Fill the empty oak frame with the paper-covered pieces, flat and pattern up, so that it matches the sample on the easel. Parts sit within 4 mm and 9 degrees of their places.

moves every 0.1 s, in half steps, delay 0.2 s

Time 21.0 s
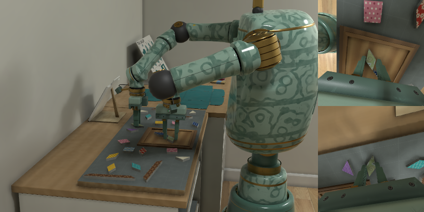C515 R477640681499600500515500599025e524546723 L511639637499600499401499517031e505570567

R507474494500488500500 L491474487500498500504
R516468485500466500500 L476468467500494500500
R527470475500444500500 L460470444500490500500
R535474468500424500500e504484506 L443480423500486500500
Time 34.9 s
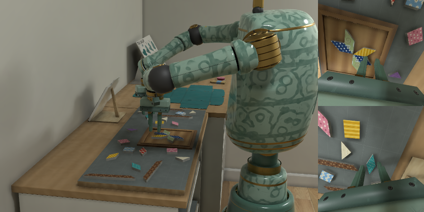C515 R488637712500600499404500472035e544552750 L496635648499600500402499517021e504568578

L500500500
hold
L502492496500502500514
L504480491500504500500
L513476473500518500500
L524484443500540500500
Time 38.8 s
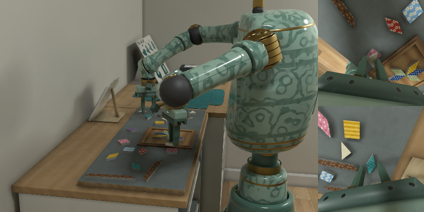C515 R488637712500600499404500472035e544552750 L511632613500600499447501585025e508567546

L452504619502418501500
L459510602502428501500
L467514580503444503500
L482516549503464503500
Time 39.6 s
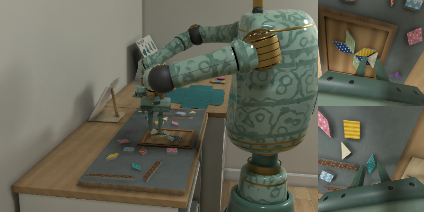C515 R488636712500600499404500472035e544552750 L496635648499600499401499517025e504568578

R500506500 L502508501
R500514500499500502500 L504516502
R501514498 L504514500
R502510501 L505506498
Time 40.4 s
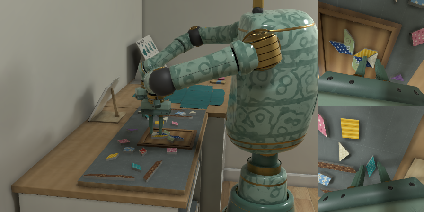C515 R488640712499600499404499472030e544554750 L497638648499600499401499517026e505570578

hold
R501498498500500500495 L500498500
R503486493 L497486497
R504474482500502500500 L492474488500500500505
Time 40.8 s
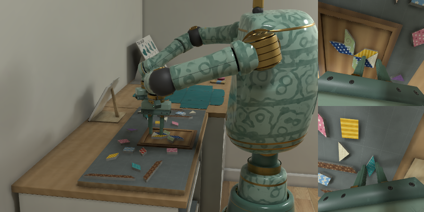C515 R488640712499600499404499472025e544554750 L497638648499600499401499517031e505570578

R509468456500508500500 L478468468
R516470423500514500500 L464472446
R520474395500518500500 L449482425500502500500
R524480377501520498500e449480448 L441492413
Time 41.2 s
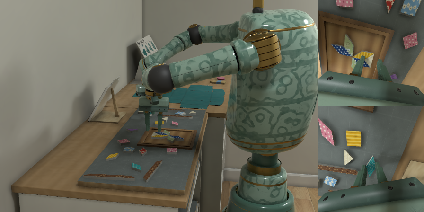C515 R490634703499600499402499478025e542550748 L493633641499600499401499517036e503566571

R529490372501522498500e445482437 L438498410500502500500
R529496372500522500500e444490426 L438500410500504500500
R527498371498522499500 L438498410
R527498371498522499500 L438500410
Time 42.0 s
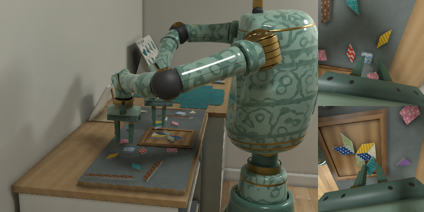C515 R502632649499600500401499510025e521547713 L467633603499600499402499521036e508565545

R510516450 L474516466
R506512477499504502500 L490512484
L498504495
R501500498
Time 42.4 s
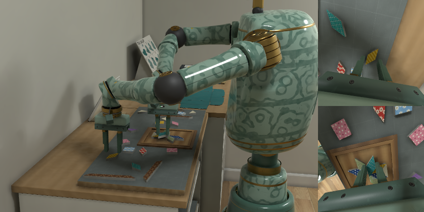C515 R505635636499600500401499517025e519550702 L461636594500600500402500522036e509567543

hold
hold
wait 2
R501500503
L501498503
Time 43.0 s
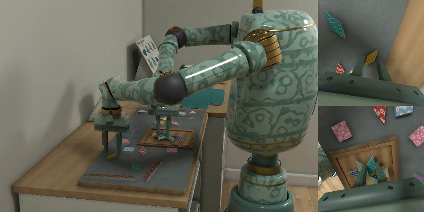C515 R505635636499600500401499517025e519550702 L461637594499600499402499522036e509567543

hold
hold
hold
R500506500498500499500 L500506500
R502514501 L502512501
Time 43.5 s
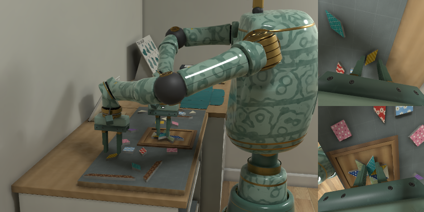C515 R505635636499600500401499517025e519550702 L461636594499600499402499522036e509567543

R503512503 L502514501
R506506507 L501512498
hold
R504502502500500500510 L502502501500500500486
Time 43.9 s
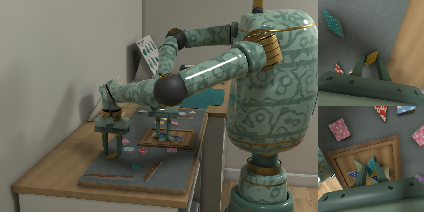C515 R506638637499600499401500517025e519552703 L461639594499600499402499522036e510569543

R500500500501500498506
R500500500
hold
R502496501 L502496501
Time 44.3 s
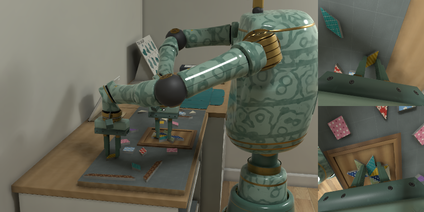C515 R506638637500600499401500517031e519552703 L461640594499600499402499522025e510569544

R500486504499502502500 L505486503500502500495
R497474516499506502504 L510474507500504500500
R490470541500514500500 L527470523500510500500
R483472569500522500500 L543470540500516500500
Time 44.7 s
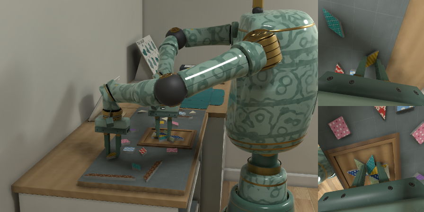C515 R505635639499600499402500519035e519550705 L462637595499600499403499523025e510567543

R477482597500532500500 L559474554498520499500
R472492613500538500500 L569480561498524499500
R471498619501540498500 L573490565500526500500
R471500619503540499500 L574496568501526498500
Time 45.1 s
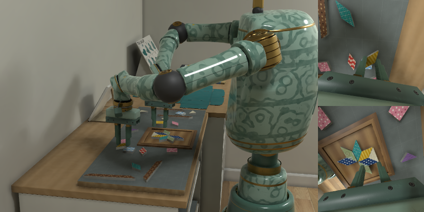C515 R500631658499600499408500540035e523546721 L473632605499600499407499537025e508566544

R471500619502540501500e540488570 L575498566501526498500
R471500619500540500500 L573498565500526500500
R471498619500540500500 L575500566500526500500
R471500619500538500500 L575500566501526498500
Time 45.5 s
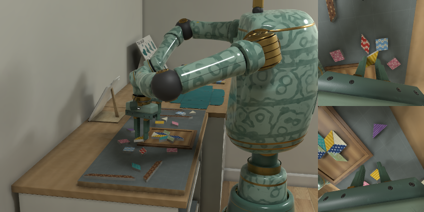C515 R493631683499600499424500565035e532544737 L489631620498600499416499554025e506567551

R471500619502538501500 L573500565501526498500
R471500619503540499500 L573500565500526500500
R471506619502540501500 L573500565500526500500
R473512615500538500500 L570502563501526498500
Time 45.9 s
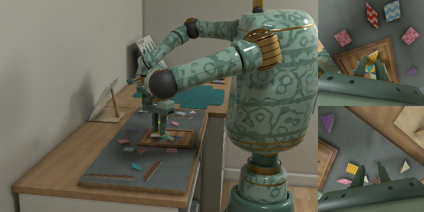C515 R486631709499600500447500585035e541544747 L504632634498600499428499569025e505568564

R476518599500534500500 L561510555501522498500
R480518577502526501500e504508502 L549516542500516500500
R490516546502516501500e498508499 L530516525502510501500
R494510522 L515512511502506501500
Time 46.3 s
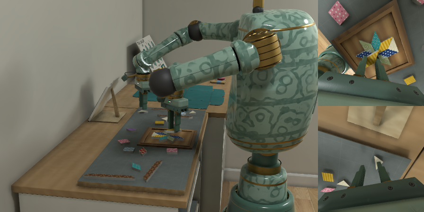C515 R481635731499600499469500595035e544548750 L517634647499600499440500580025e505571577

R499506506502502501500
L502500501
hold
hold
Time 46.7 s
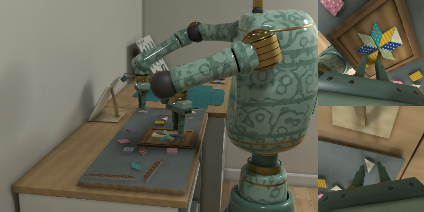C515 R480637734499600500472500596035e544549750 L519635648499600500442499582025e506572578

R500500500
hold
L499500497
hold
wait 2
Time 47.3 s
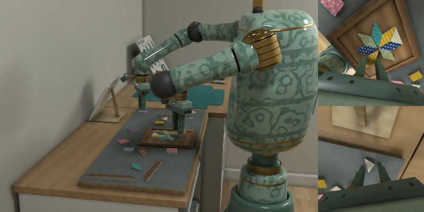C515 R480637734499600500472500596035e544549750 L519636648499600500442499582025e506572578

R500504500 L502508501
R501512498 L502516501499502497500
R501514498500502500500 L501512498
R500510500 L499504497500500500500
R500504500 L499502497
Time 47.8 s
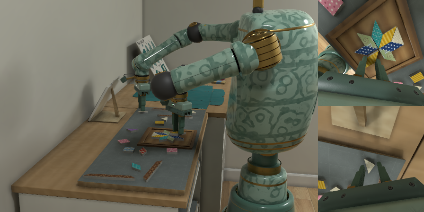C515 R480638733499600500472500596035e543550749 L519638648500600499443500582025e506574578

R501502498500500500486 L500502500500500500510
L500500500500500500506
hold
R502498501
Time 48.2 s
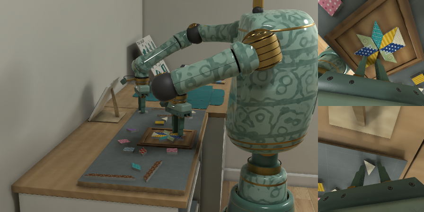C515 R480640733499600500473500596025e543550749 L518638648500600499443500582035e506574578

R502496501 L501498498
R503486495500500500495 L498486495500502500500
R504476482 L495474487500506500504
R512468455500506500500 L485470466502516501500
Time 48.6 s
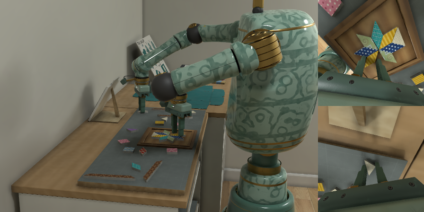C515 R480639733499600500473500596025e543550750 L518638647499600499443500582031e506574577

R519470425500510500500 L475472444500528500500
R526474397500512500500e484468486 L465482424500536500500
R531480380498514499500e474468475 L457492412500542500500
R534488375498516499500 L455498406500546500500
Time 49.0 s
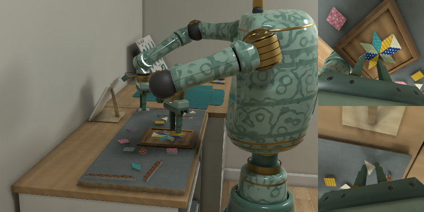C515 R483633722498600500478499598025e542544749 L514632639499600500456500590035e505570565

R535494373498516499500 L455500406500546500500
R535500373498516499500 L455502406498546499500e529504410
R532500374500516500500 L455500406497546501500
R532498374500516500500 L455498406499546502500
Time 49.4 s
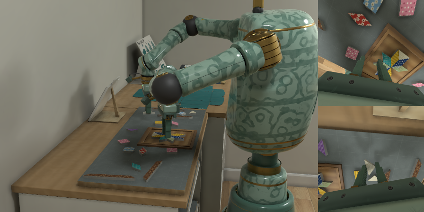C515 R491631695499600500490500599025e534540739 L505632619499600500488500599035e510570545

R535498373498516499500 L455498406500546500500
R535498373498516499500 L455500406500546500500
R534500375498516499500 L455502406499548502500
R534500375500516500500e467496396 L455506406499548502500
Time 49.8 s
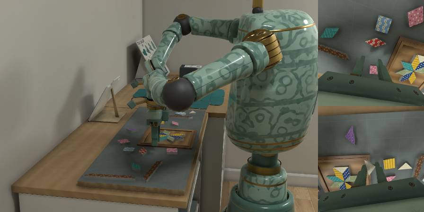C515 R498631668499600500502500600025e524538722 L495631598500600500522500597035e518568528

R532504378500514500500e475498393 L456512409500546500500
R528510396499512502500 L463518423500538500500
R523516418497510501500 L471518440499530502500
R514516451497506501500 L484516464499520502500
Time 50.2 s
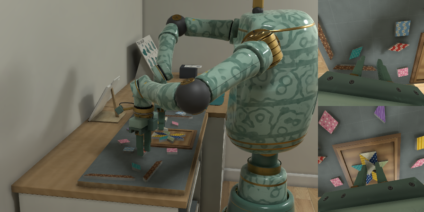C515 R505632641499600501513499599025e518539699 L486633578500600500554500584035e526567519

R506512477 L492512483
R502506492500502500500 L498506495500502500500
hold
R501498503500500500500
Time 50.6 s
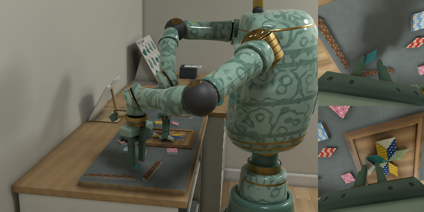C515 R508635632499600500517500599025e518541693 L483637571500600500563500577035e528568517

hold
hold
hold
L501498503
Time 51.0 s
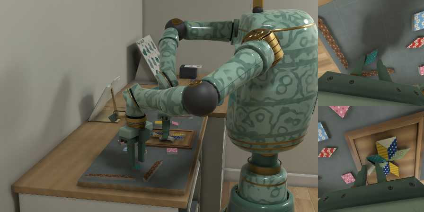C515 R508635632499600500517500599025e518541693 L483637571500600500563500577035e528568517

hold
hold
hold
R500508500 L500506500
R500516500500498500500 L500512500499502502500
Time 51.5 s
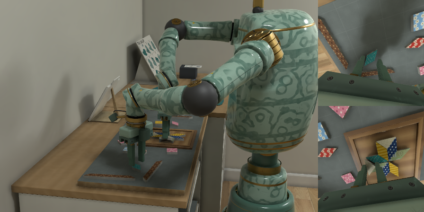C515 R508635632499600500517500599025e518541693 L483637571500600500563500577035e528568517

R501514503 L500514500
R502506505 L502510501
L503506499
R502500501500500500510 L503502499500500500486
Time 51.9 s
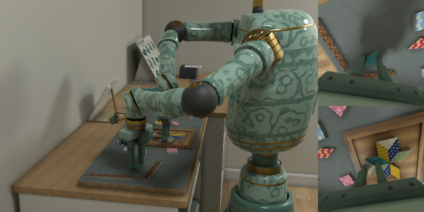C515 R508638633499600500516500599025e518543693 L483639571499600499564501577035e528569518

R502500501500500500506 L500500500
hold
hold
R500496500 L502496501
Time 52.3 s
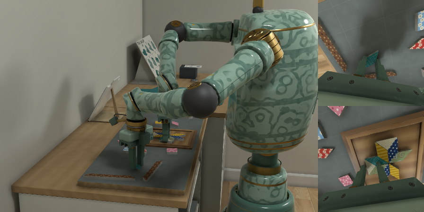C515 R508638633499600500516500599031e518543693 L483640571499600499564501577025e528569518

R502486505500498500500 L505486504500496500495
R506474516500494500504 L508474512500490500500
R516470543500484500500 L514470535500474500500
R525472569500472500500 L525470560500456500500
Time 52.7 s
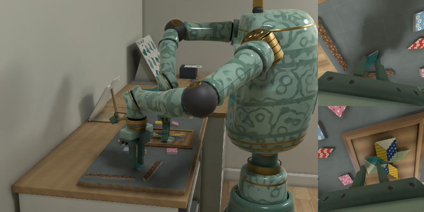C515 R509635634499600500514500599031e518541695 L483637573499600500561501579025e528568518

R534482597500462500500 L534474584498440499500
R540492613500456500500 L539480597499430497500
R544500620501454498500 L542490603501426498500
R544500620501454498500 L543496602500426500500
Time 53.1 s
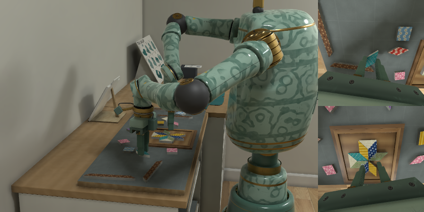C515 R515631653498600499488500599035e522536715 L490632589499600499524501597025e520568525

R544500620501452498500e565514621 L543498602500424500500
R544500620502452501500e585530630 L543498602502424501500
R544502620502452501500e605542626 L542498603502426501500
R543502621503452499500e623542615 L543500602500426500500
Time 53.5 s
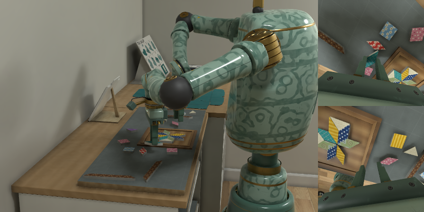C515 R523631679499600499455500589035e536539741 L498632611499600499469500595025e511569541

R543502621503454499500e642536603 L541498601500424500500
R545502622503454499500e647526582 L543498602502424501500
R546508620503452499500 L543500602502424501500
R543514617503454499500 L541504596500428500500
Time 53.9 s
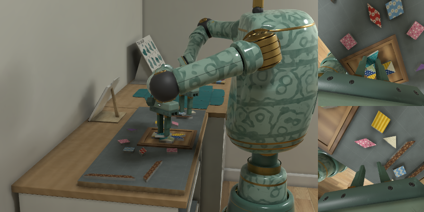C515 R532631705499600499427500568035e565546764 L507632634499600499424500565025e505569563

R537518601503460499500 L535510582503438499500
R531520581503468499500 L529516566503450499500
R518518550503480499500 L517516539502468501500
R509514524 L507512519502486501500
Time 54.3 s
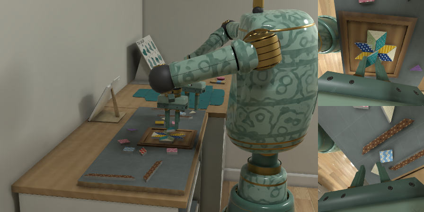C515 R539635726499600499410499544035e590548770 L514634652499600499403499523025e505569582

R503506508500498500500
L500500500500498500500
hold
hold
